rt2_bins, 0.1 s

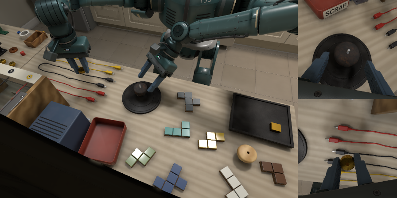R 480 -294 131, 1 0 -100, 36 -93 0, 25. L 423 -70 80, 50 -45 -74, -66 -75 2, 68. Base. Camera 794 107 555, -52 -24 -82, -35 94 -5

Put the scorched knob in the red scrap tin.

0 128 128 128 128 128 128 255 132 125 123 128 128 128 96 128 128 128
